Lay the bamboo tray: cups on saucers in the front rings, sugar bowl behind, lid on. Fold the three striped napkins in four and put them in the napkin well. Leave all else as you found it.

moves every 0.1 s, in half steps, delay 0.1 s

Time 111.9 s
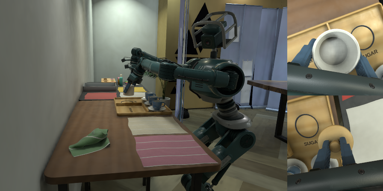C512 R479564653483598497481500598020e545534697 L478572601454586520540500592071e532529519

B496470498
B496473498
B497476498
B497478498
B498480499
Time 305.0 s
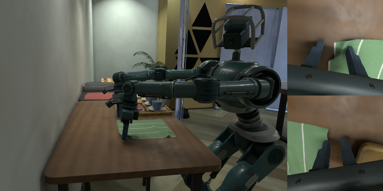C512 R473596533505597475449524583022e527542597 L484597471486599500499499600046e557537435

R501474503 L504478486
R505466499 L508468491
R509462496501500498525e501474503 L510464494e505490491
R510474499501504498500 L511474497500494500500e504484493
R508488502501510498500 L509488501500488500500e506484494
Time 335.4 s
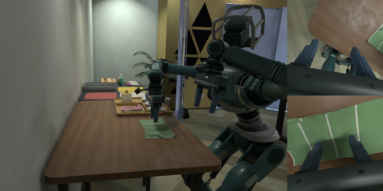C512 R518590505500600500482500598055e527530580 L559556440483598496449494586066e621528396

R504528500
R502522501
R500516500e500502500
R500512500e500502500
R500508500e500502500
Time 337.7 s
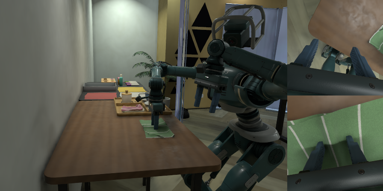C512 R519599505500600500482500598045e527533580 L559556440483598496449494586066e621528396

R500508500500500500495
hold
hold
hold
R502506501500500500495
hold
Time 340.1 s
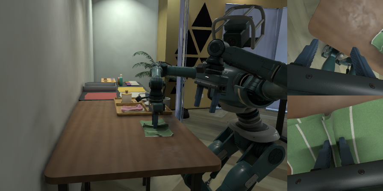C512 R519599505500600500482500598018e527533580 L559556440483598496449494586066e621528396

R501506503500500500494
hold
hold
R500508500
R500508500501500498494
R502508501501500498494
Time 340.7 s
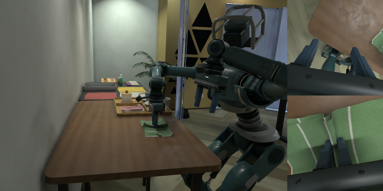C512 R519599505500600499482501598013e527533580 L559556440483598496449494586066e621528396

R501508503500500500495
R501506503500500500495
R502508501500500500495
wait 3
R499506502
hold
hold
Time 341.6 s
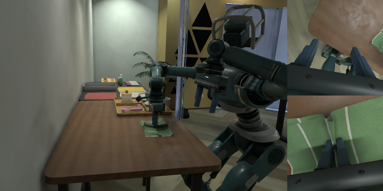C512 R519599505500600499482501598009e527533580 L559556440483598496449494586066e621528396

hold
R501502503503500499500
R501498503
R500494500
R500490500
R500490500
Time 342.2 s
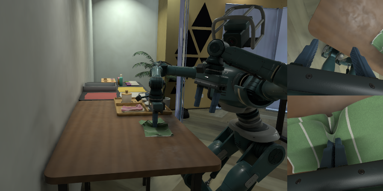C512 R519598506500600500482500598003e527533580 L559556440483598496449494586066e621528396

R500482500
R500478500
R500476500
R500472500
R500470500
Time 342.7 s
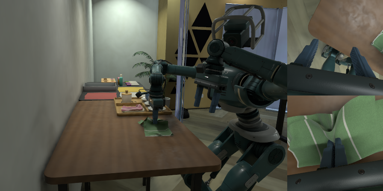C512 R519593506500600500482500598003e527531580 L559556440483598496449494586066e621528396

R497468501
R497466501
R500466500
R500466500
R498464499
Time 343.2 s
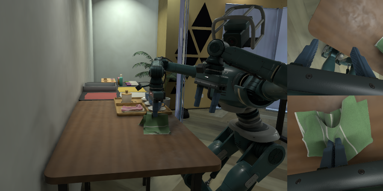C512 R519584506500600500482500598003e528526581 L559556440483598496449494586066e621528396

R500462500
R500462500
R499464502
R499464502
R497464501
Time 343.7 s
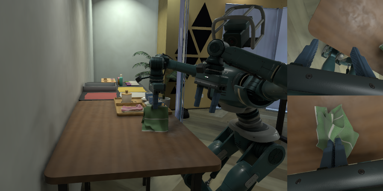C512 R519574506500600500482500598003e528522581 L559556440483598496449494586066e621528396

R497466501
R499466502
R497464505
R495462509
R496460511
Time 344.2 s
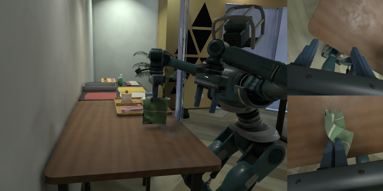C512 R518564507500600500482500598003e530518581 L559556440483598496449494586066e621528396

R496460511
R493466512
R494474510
R496480507
R498488503
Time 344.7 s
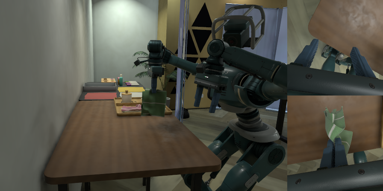C512 R516555509500600500482500598003e531514582 L559556440483598496449494586066e621528396

hold
hold
hold
hold
hold
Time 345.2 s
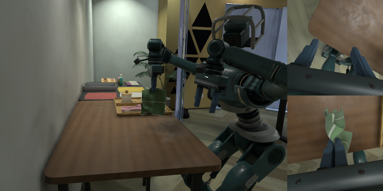C512 R516554510500600500482499598003e531513582 L559556440483598496449494586066e621528396

hold
hold
hold
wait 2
R500494504
R497488510
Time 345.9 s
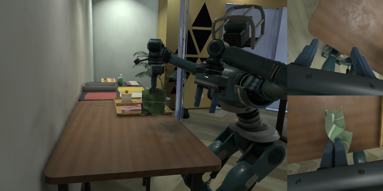C512 R516554510500600501482499598003e531513582 L559556440483598496449494586066e621528396

R494486518498502499500
R492486521
R490488529
R487490537
R484492546e505494538
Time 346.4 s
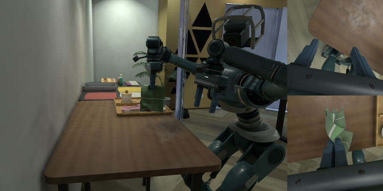C512 R514551514500600500483500598003e531512587 L559556440483598496449494586066e621528396

R479492555
R477494563
R474494571
R473496577e512500558
R472496579e518488555
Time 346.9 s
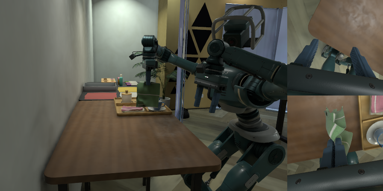C512 R508549530500600500483500598003e533513599 L559556440483598496449494586066e621528396

R472496579e521490554
R471496580
R471496576
R472498574
R473500572
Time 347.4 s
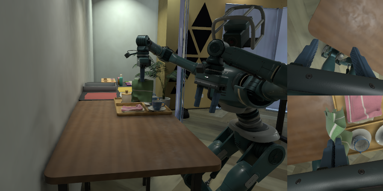C512 R500548551500600499483501598003e537512614 L559556440483598496449494586066e621528396

R475502574503500499500
R475502574
R475502578
R475504578500500500500e519506535
R473504577
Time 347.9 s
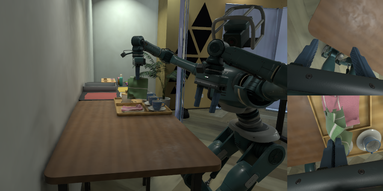C512 R493548571501600500482500598003e541516624 L559556440483598496449494586066e621528396

R474504571
R478506564
R482504554
R485504545
R487506534
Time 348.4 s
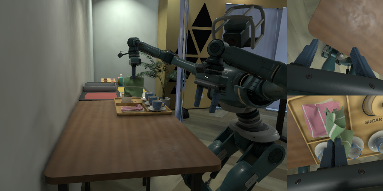C512 R487549589501600500482500598003e545518630 L559556440483598496449494586066e621528396

R489508526
R491508518
R495506513
R496502507
R498500503
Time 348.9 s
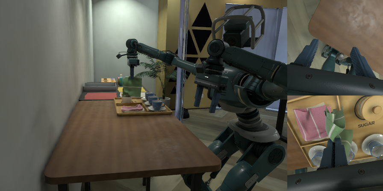C512 R484551595501600500482500598003e546519632 L559556440483598496449494586066e621528396

hold
hold
hold
hold
hold
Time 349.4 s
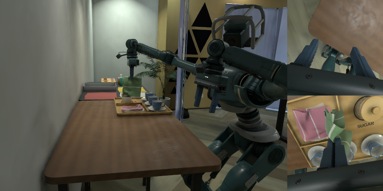C512 R484551596501600500482500598003e546519632 L559556440483598496449494586066e621528396

R500508500500498500500
R498514499500494500500
R498522499499492502500
R498524499499492502500
R498526499500492500500
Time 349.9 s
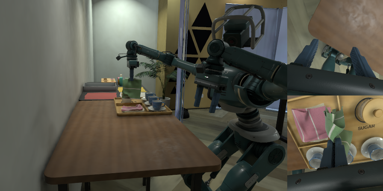C512 R483555596500600500478500598003e546521633 L559556440483598496449494586066e621528396

R497526498500494500500
R498524499500496500500
R500522500500496500500
R500522500500496500500
R498520499500496500500
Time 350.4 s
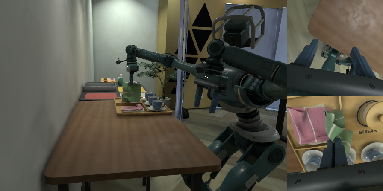C512 R483561595500600500473500596003e546523634 L559556440483598496449494586066e621528396

R498518499
R499518497500498500500
R500514496
R500510493503500502500
R500508488506502501500
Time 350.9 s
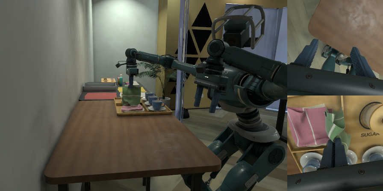C512 R483566595500600500471500596003e546525634 L559556440483598496449494586066e621528396

R502508485509504501500
R502510485511504502500e494492490
R501510482511502502500e494488487
R502508478511502502500e492494486
R502510478512502503500
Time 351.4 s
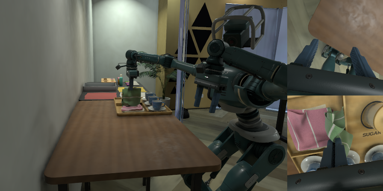C512 R483568591498600509474491596003e544524632 L559556440483598496449494586066e621528396

R503514476512502503500
R503514476512502503500
R503516476511504502500
R503516476511504502500
R501518475512502503500
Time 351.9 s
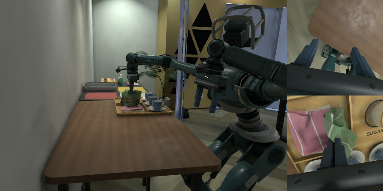C512 R484572584497598520477480595003e540524626 L559556440483598496449494586066e621528396

R502518473514502504500
R502520473514504504500
R502520473514504504500
R502522473516504505500
R505522473518502506500
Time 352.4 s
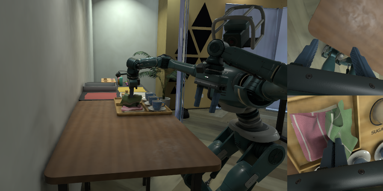C512 R485577577494594533481467592003e536524619 L559556440483598496449494586066e621528396

R504522474516502505500
R502522473517502503500
R502522473517502503500
R503520472517500503500e486492452
R504518474517500503500e488484449
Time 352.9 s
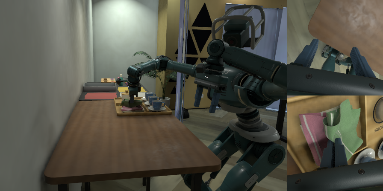C512 R486583570491588547484452586003e531525608 L559556440483598496449494586066e621528396

R504516477514500504500e490490454
R504514481511500502500
R502512485506500501500
R501508487504500500500
R501506491504500500500
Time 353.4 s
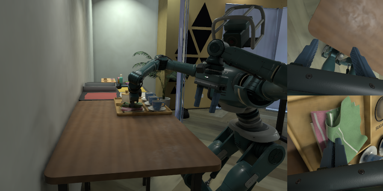C512 R486587565489582556485443581003e529524598 L559556440483598496449494586066e621528396

hold
R500502500
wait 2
R502498501500500500524
R501498503
R498496503
